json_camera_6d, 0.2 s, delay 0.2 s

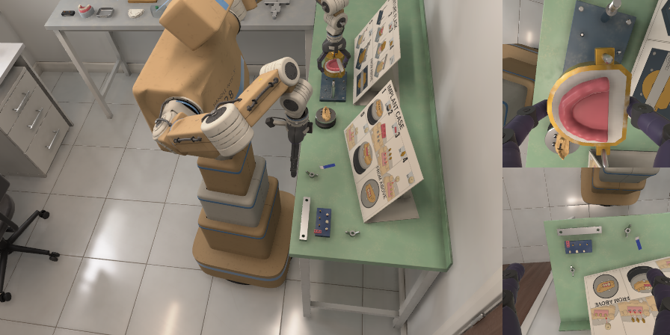R 139 -46 1236, 12 56 82, 25 -82 52, 126, tips 0 -74 146, 0 74 147. L 334 -411 1728, 12 56 82, 99 -17 -2, 73, tips 0 47 146, 0 -43 147. Base. Camera 1384, -12 -56 -82
{"right": {"position": [0.139, -0.046, 1.236], "rotation": [-0.960, -0.146, 0.240, 0.254, -0.818, 0.517], "gripper": 0.126, "thumb": [0.000, -0.074, 0.146], "index": [0.000, 0.074, 0.147]}, "left": {"position": [0.334, -0.411, 1.728], "rotation": [-0.126, -0.808, 0.575, 0.985, -0.170, -0.023], "gripper": 0.073, "thumb": [0.000, 0.047, 0.146], "index": [0.000, -0.043, 0.147]}, "base": [0.000, 0.000, 0.000]}

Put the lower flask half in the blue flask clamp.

{"right": {"position": [0.139, -0.046, 1.236], "rotation": [-0.960, -0.146, 0.240, 0.254, -0.818, 0.516], "gripper": 0.126, "thumb": [0.000, -0.074, 0.146], "index": [0.000, 0.074, 0.147]}, "left": {"position": [0.345, -0.436, 1.756], "rotation": [0.148, -0.825, 0.545, 0.981, 0.054, -0.185], "gripper": 0.058, "thumb": [0.000, 0.012, 0.138], "index": [0.000, 0.005, 0.131]}, "base": [0.000, 0.000, 0.000]}
